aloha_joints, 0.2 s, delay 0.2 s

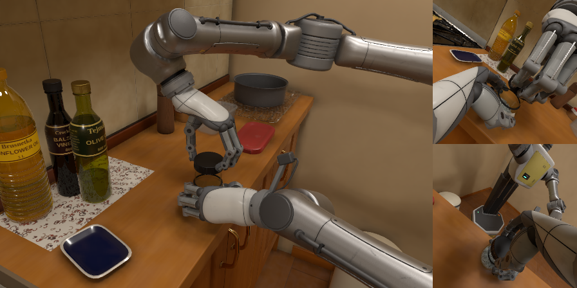R joints 80 60 -67 61 125 -115 -116, 643 -404 106, 0 0 -100, -79 61 0, 52, tips 13 14 134, 25 80 135, 6 84 135, -12 77 131. L joints 74 -2 -62 54 -146 22 -73, 652 -395 38, -5 -91 -40, -100 5 0, 62, tips 12 -10 134, 25 -85 136, 7 -91 135, -11 -89 132. Torso joints 682. Camera 832 134 429, -31 -84 -46, -95 32 5
[1.287, -0.027, -1.088, 0.934, -2.542, 0.375, -1.270, 0.60, 0.012, -0.010, 0.134, 0.025, -0.085, 0.136, 0.007, -0.091, 0.135, -0.011, -0.089, 0.132, 1.399, 1.044, -1.169, 1.059, 2.180, -2.001, -2.021, 0.50, 0.013, 0.014, 0.134, 0.025, 0.080, 0.135, 0.006, 0.084, 0.135, -0.012, 0.077, 0.131, 0.682]

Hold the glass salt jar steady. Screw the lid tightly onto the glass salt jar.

[1.287, -0.028, -1.088, 0.935, -2.542, 0.377, -1.270, 0.45, 0.016, -0.051, 0.125, 0.024, -0.062, 0.131, 0.006, -0.076, 0.132, -0.011, -0.083, 0.131, 1.422, 1.022, -1.222, 1.047, 2.185, -2.004, -2.084, 0.36, 0.016, 0.053, 0.124, 0.023, 0.057, 0.129, 0.007, 0.071, 0.131, -0.011, 0.072, 0.131, 0.682]
